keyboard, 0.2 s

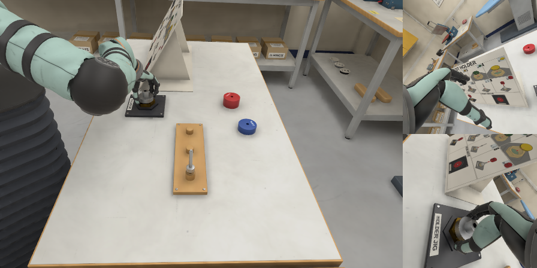R -154 487 759, 0 100 -2, 59 1 80, 53, tips 13 6 104, 20 72 105, 6 72 105. L -222 192 908, 0 100 0, -75 0 -67, 81, tips 13 10 103, 18 -89 104, 3 -90 105. Base. Camera 525, 3 64 77, 100 -5 0

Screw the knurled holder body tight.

R> a1 f1 w1 q21 x9 thumb 0 6 1 index 0 -5 0 middle 0 -5 0 L> w1
